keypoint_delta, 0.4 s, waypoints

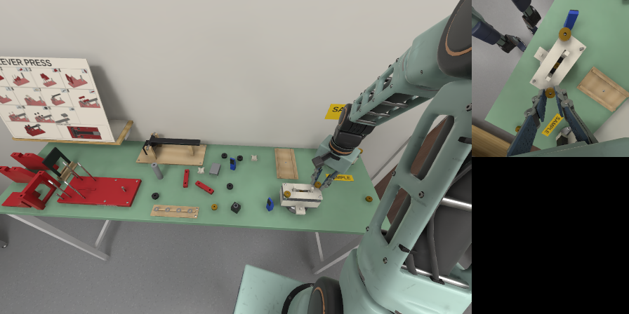R 290 592 376, 0 100 0, -72 0 69, 21. Base. Camera 712, 0 77 64, 100 0 0

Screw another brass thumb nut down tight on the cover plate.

R499500500466500500534500500
